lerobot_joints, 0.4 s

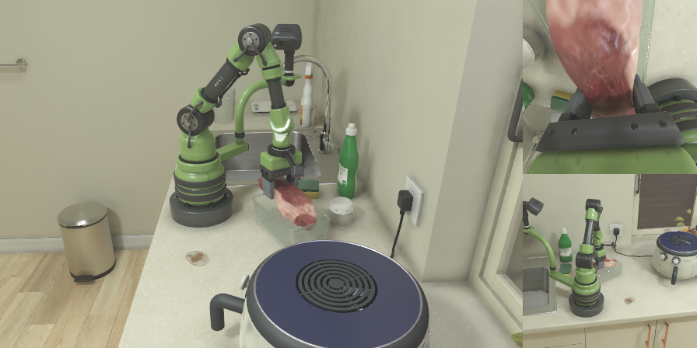R joints -24 34 134 -3 15 37, 209 92 107, -1 0 -100, -31 -95 1, 60. Camera 832 -670 611, -61 67 -42, 74 67 0
{"j1.pos": -23.7, "j2.pos": 33.8, "j3.pos": 134.0, "j4.pos": -3.3, "j5.pos": 14.8, "j6.pos": 37.4, "grip.pos": 64}

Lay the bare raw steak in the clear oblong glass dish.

{"j1.pos": -22.7, "j2.pos": 45.9, "j3.pos": 131.8, "j4.pos": -1.3, "j5.pos": 2.9, "j6.pos": 40.4, "grip.pos": 60}
